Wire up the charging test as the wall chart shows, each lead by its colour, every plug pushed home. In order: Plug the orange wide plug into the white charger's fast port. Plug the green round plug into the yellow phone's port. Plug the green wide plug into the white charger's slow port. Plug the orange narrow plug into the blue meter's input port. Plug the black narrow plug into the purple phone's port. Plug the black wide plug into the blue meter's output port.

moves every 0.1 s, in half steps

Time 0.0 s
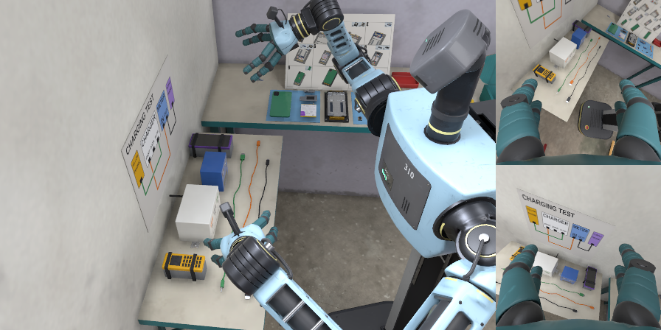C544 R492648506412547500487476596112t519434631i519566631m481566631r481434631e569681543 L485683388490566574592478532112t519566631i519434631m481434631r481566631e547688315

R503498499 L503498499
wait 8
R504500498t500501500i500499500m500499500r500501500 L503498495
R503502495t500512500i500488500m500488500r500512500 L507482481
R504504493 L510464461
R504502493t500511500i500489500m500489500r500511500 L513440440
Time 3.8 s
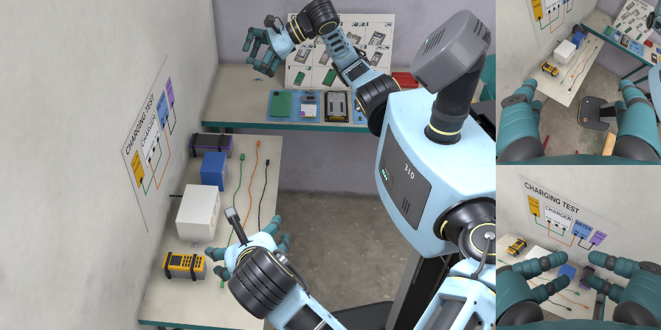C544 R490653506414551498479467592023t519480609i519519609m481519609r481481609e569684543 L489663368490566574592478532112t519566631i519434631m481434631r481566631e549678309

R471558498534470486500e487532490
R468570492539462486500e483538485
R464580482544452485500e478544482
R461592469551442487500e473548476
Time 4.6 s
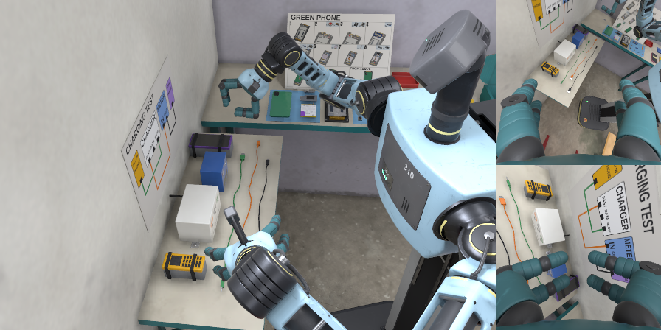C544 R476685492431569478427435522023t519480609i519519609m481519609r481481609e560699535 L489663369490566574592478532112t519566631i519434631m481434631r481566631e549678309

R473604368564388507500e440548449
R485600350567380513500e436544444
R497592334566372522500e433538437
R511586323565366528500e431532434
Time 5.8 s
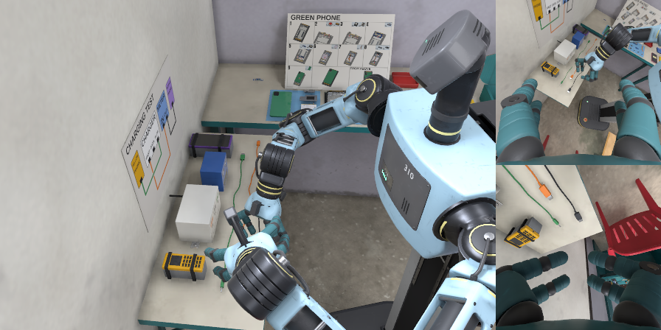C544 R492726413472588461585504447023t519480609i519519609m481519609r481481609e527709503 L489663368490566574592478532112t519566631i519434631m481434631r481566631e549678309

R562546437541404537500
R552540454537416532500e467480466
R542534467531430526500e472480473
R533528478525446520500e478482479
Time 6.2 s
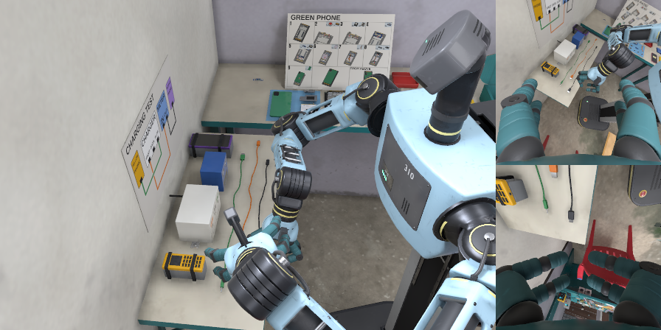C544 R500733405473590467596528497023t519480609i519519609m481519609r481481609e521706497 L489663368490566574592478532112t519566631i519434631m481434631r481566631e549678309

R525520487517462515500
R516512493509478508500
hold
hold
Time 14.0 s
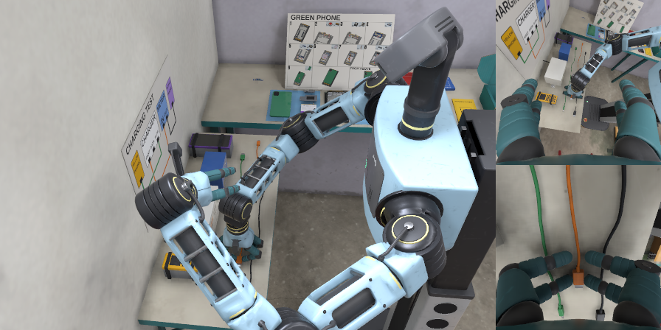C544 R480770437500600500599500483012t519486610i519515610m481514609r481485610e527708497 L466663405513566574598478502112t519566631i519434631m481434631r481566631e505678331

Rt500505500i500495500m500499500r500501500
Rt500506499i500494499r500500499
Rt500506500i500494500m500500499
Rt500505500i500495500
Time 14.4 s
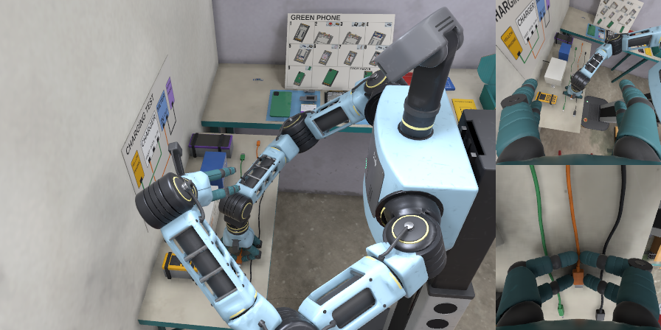C544 R480770437500600500599500483000t519493609i519508609m481514610r481486610e527708497 L466663405513566574598478502112t519566631i519434631m481434631r481566631e505678331

Rt500501499i500498499m500497498r500503498
Rt500501498i500497497m500494497r500506497
Rt500502497i500496496m500493497r500507497
Rt500503498i500496497
hold
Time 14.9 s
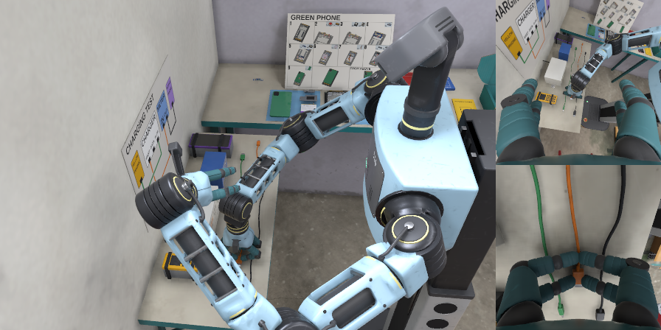C544 R480770437500600499599500483000t519494608i519507608m481511608r481489608e527708497 L466663405513566574598478502112t519566631i519434631m481434631r481566631e505678331

hold
R503488502502506501500i500495497m500495497r500505497
R505474503501512503500t500503498m500494497r500506497
R507460504497522505500i500494496
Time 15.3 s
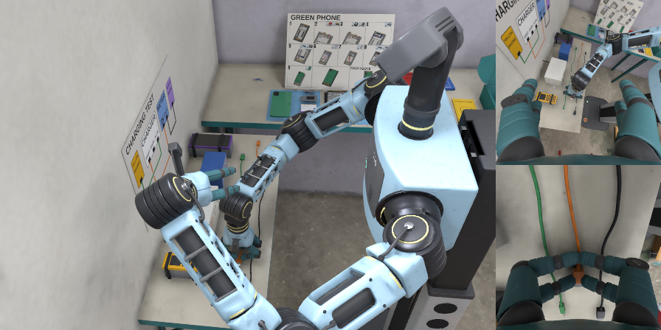C544 R480769437499600500598501480000t519495608i519506608m481511608r481489608e527707498 L466663405513566574598478502112t519566631i519434631m481434631r481566631e505678331

R507456507495530509500t500504497m500493496r500507496
R509460508493540512500i500493495m500493495r500508495
R508466510489546514500t500505497m500492495
R508474510486548515500i500492494m500491494r500509494
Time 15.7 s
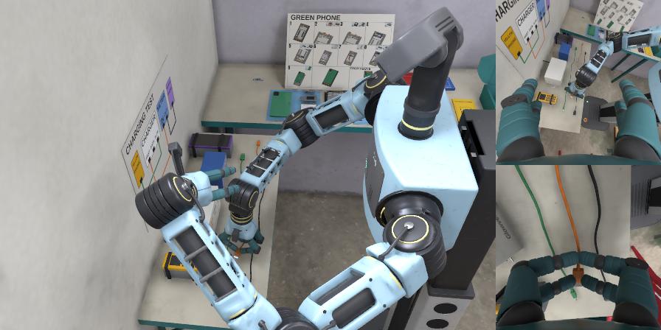C544 R481762438492600497591506459000t519495608i519506608m481511609r481489609e529708503 L466663405513566574598478502112t519566631i519434631m481434631r481566631e505678331

R507478511486550515500t500505496m500491493r500509493
R509484512485552512500t500505496i500491493m500490493r500510493
R509486512486552510500
R510490514486552508500
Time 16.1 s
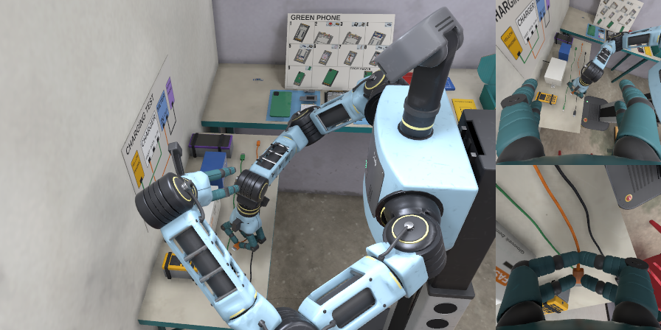C544 R482758440482598492573508432000t519495608i519506608m481511609r481489609e534711508 L466663405513566574598478502112t519566631i519434631m481434631r481566631e505678331

R508492517486552503500
R510494518487554502500i500492494
R509496520488554500500
R509498520489554498500
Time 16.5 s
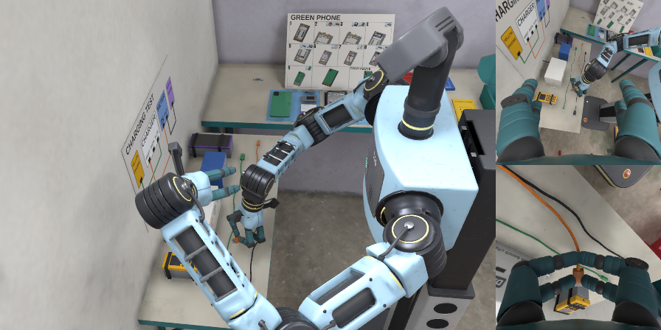C544 R483757443478597491548503412000t519495608i519506608m481511609r481489609e539714510 L466663405513566574598478502112t519566631i519434631m481434631r481566631e505678331

R507498519489552495500
R505500522491552492500m500491493
R501500524493552489500
R494500525496552483500r500509493
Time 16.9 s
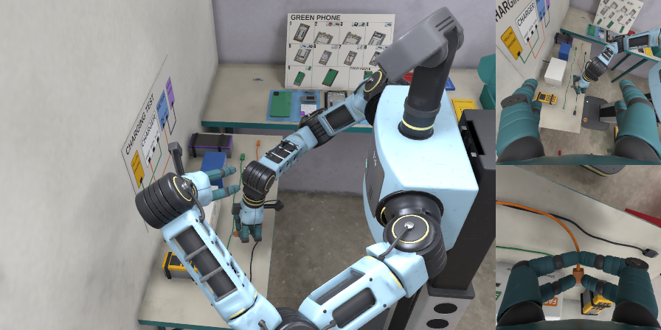C544 R483757447479597492517496402000t519495608i519506608m481511609r481489609e542716510 L466663405513566574598478502112t519566631i519434631m481434631r481566631e505678331

R487500525499548478500
R478502524504538474500
R471502524508528472500
R467504519508518476500
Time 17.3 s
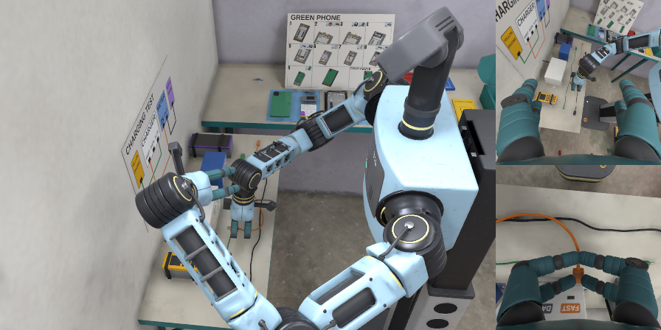C544 R480758451492600497492497400000t519495608i519506608m481511609r481489609e538715506 L466663406513566574598478502112t519566631i519434631m481434631r481566631e505678331

R466504514505512484500
R476504509503506492500
hold
hold
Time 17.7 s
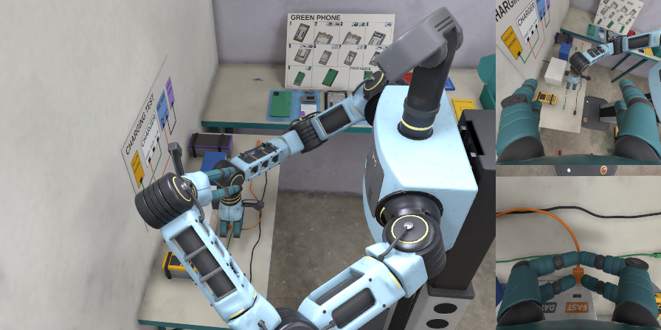C544 R475759453500600500486500401000t519495608i519506608m481511609r481489609e534713502 L466663405513566574598478502112t519566631i519434631m481434631r481566631e505678331

hold
hold
R494500506t500506495i500490492m500488491r500512491
R486500508t500510491i500484485m500482484r500518484
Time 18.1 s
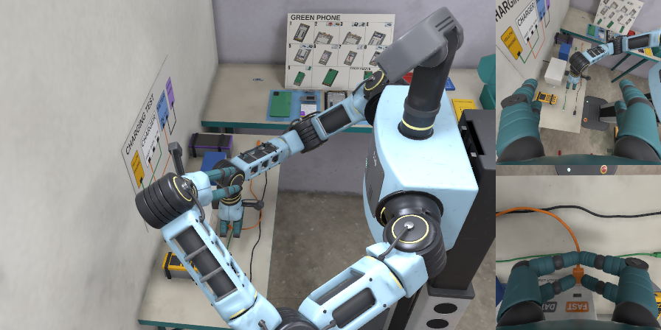C544 R475759453500600500486500401000t519495608i519506608m481511609r481489609e534713502 L466663405513566574598478502112t519566631i519434631m481434631r481566631e505678331

R481498507t500513488i500481480m500479479r500521479
R484498507i500481480
R488498504
R489498503
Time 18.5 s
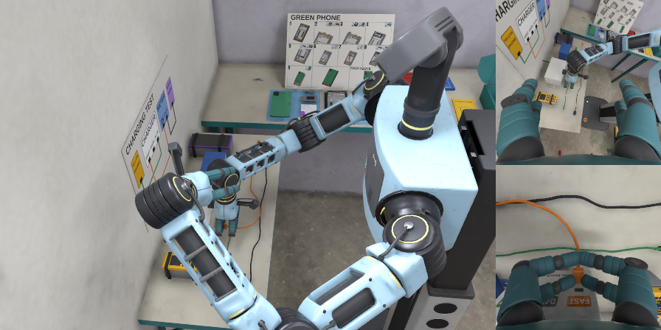C544 R472759454500600500486500401000t519496607i519505608m481511609r481489609e532712501 L466663405513566574598478502112t519566631i519434631m481434631r481566631e505678331

R492498502
R492498502
R493500503
R493500503
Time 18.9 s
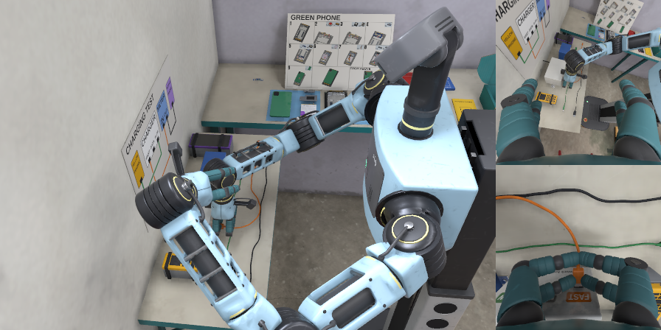C544 R470759454500600500486500401000t519496607i519505608m481511609r481489609e531711500 L466663405513566574598478502112t519566631i519434631m481434631r481566631e505678331

R492500502
R491498504
R489498503
R486500503
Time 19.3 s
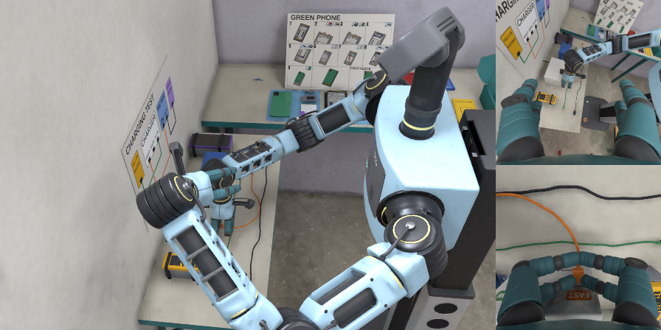C544 R469758454500600500487500401000t519496607i519505608m481511609r481489609e530711500 L467663405513566574598478502112t519566631i519434631m481434631r481566631e505678331

R485500505
R483500504
hold
hold
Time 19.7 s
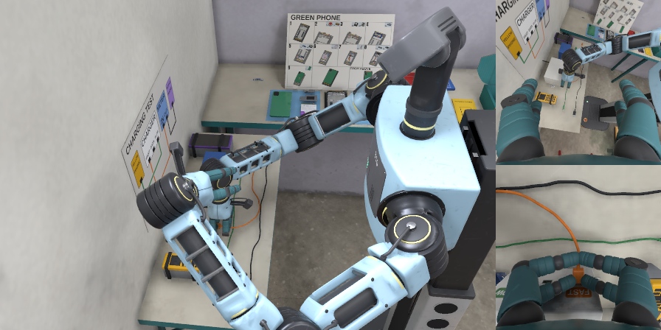C544 R468758455500600500486500401000t519496607i519505608m481511609r481489609e530710499 L467663405513566574598478502112t519566631i519434631m481434631r481566631e505678331

hold
hold
R496500502
R499500502
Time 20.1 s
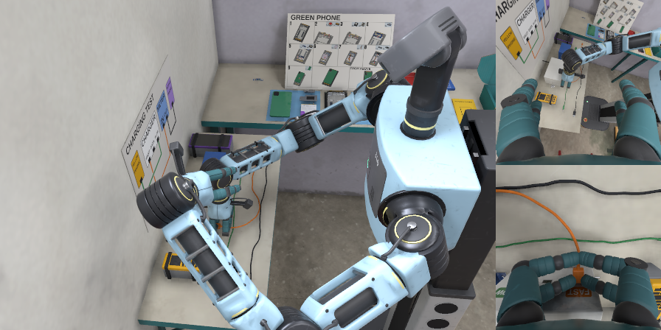C544 R468758455499600500486500401000t519496607i519505608m481511609r481489609e530710499 L467663405513566574598478502112t519566631i519434631m481434631r481566631e505678331

R503500502
R506500501
hold
hold
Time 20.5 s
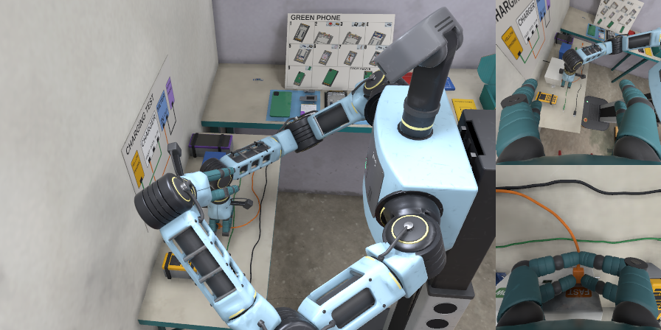C544 R468758455499600500486500401000t519496607i519505608m481511609r481489609e530710500 L466663405513566574598478502112t519566631i519434631m481434631r481566631e505678331

hold
Rt500512489i500482481
Rt500507493i500488487m500484485r500516485
Rt500496499i500501497m500496495r500504495
Rt500488502i500511501m500505500r500495500
Rt500488502i500512502m500507500r500493500
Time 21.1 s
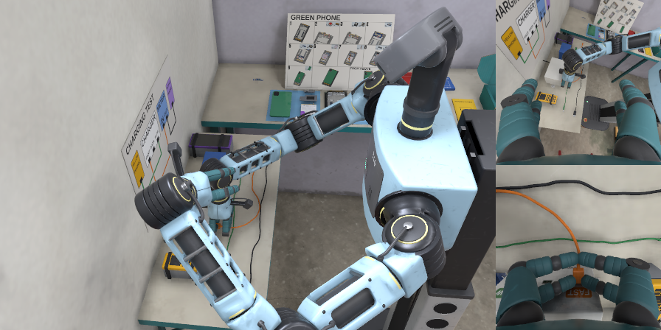C544 R468759455500600500486500401000t519492607i519507606m481511608r481489608e530710500 L466663405513566574598478502112t519566631i519434631m481434631r481566631e505678331

Rm500508501r500492501
Rm500505501r500495501
Rm500502500r500499500
R504496500t500505500i500495500m500495500r500505500
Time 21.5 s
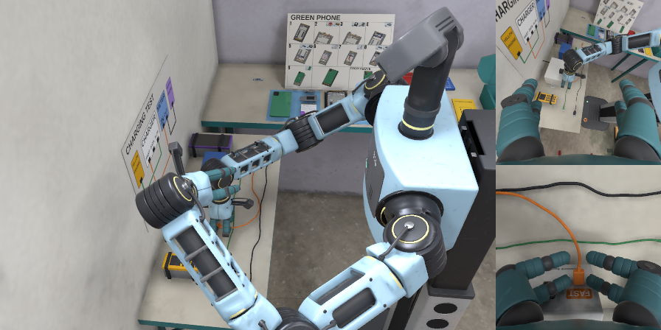C544 R468759455500600500486500401018t519483609i519517609m481518609r481482609e530710500 L466663405513566574598478502112t519566631i519434631m481434631r481566631e505678331

R516478493500500504500t500505500i500495500m500495500r500505500
R530460486496500510500t500505500m500495500r500505500
R548454468490500524500t500504500i500496500m500495500r500505500
R562460453484500537500t500503498i500496497m500495497r500505497
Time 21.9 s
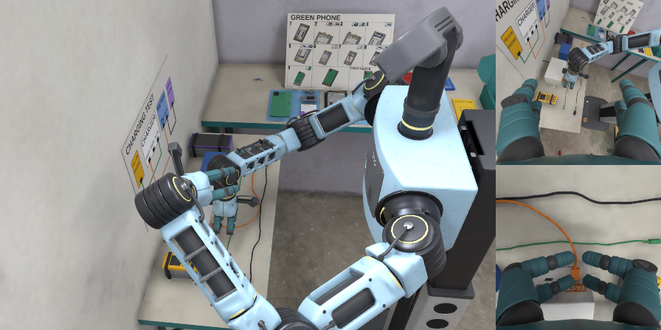C544 R472753452493600498487497401007t519489609i519512609m481513609r481487609e533712502 L466663405513566574598478502112t519566631i519434631m481434631r481566631e505678331

R567474438479500546500t500501500i500498500m500497500r500503500
R562484426477500545500t500503498i500495497m500495497r500505497
R546492406477498537500t500499501i500501501m500501501r500499501
R527496392479498527500t500500501i500501501m500501501r500499501
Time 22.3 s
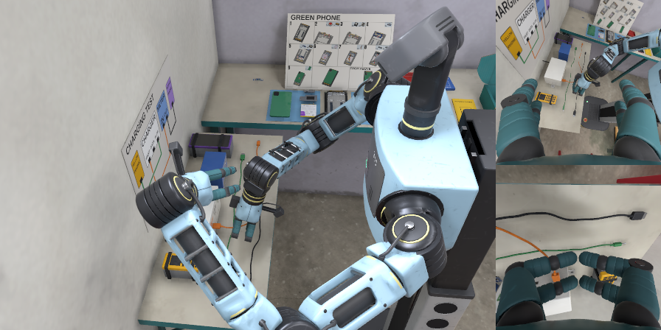C544 R481750439468594486489482402001t519491608i519508607m481508607r481492607e543719506 L466663406513566574598478502112t519566631i519434631m481434631r481566631e505678331

R498506386483498516500i500502502r500498502
R472516389488498509500
R455524406491498504500
R450526425493498503500
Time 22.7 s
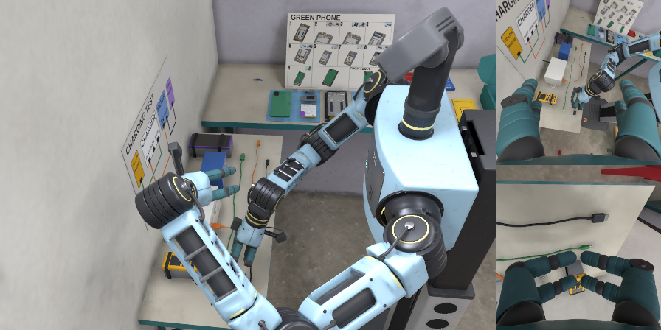C544 R478752420462590478492473404004t519490609i519510609m481510609r481490609e540720494 L466663405513566574598478502112t519566631i519434631m481434631r481566631e505678331

R458524446493498503500
R468518464
R484512481
R493504493
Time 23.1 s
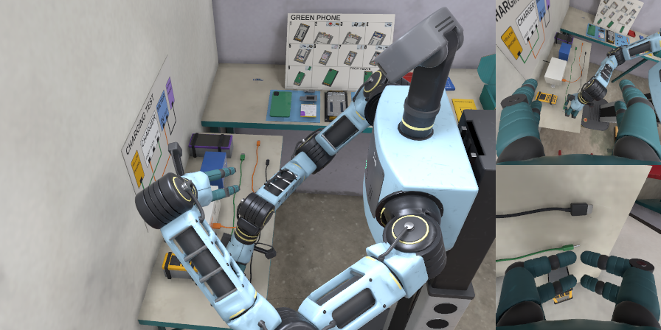C544 R471756412461589476493471405004t519490609i519510609m481510609r481490609e537719487 L466663405513566574598478502112t519566631i519434631m481434631r481566631e505678331

R498500499
hold
hold
R501506503504500493500
